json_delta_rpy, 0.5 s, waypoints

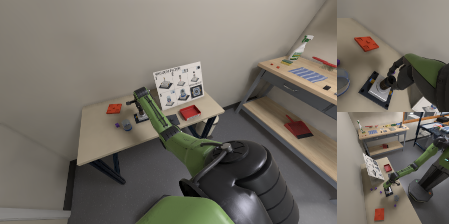R 687 -243 953, 0 0 -100, 97 -23 0, 3, tips 1 34 125, 28 60 126, 6 44 70, -10 42 61. Head -38 48. Camera 112 -49 1544, 53 -41 -74, -62 -79 0

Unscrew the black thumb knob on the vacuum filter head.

{"arm": {"position": {"x": 0.2, "y": 0.2, "z": -0.6}, "rotation": {"roll": 0.0, "pitch": 0.1, "yaw": 0.1}, "grip": 0.15, "thumb": {"thumb_x": 4.5, "thumb_y": -8.5, "thumb_z": -0.4}, "index": {"index_x": -5.1, "index_y": 8.7, "index_z": -0.4}, "middle": {"middle_x": 0.0, "middle_y": 0.0, "middle_z": 0.1}, "ring": {"ring_x": 0.0, "ring_y": 0.0, "ring_z": 0.1}}, "head": {"pan": 0.2, "tilt": 0.0}}
